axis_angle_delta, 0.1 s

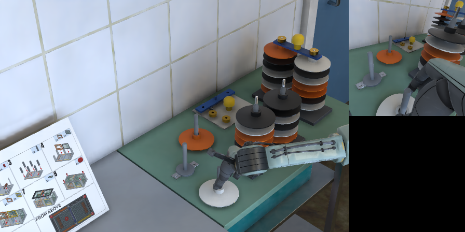R 401 363 68, 33 26 -91, 63 -78 0, 25, tips 20 26 148, 20 86 150, 8 52 90, -13 48 79. Base. Camera -613 1113 1213, 70 -41 -59, -53 -85 -3

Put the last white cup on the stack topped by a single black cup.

position: 0.1 0.1 -0.4; rotation: -0.24 0.79 0.57 0.2; gripper: 2.5; thumb: 0.0 -0.1 0.0; index: 0.0 0.0 0.0; middle: 0.0 0.1 0.0
base: 0.0 0.0 0.0
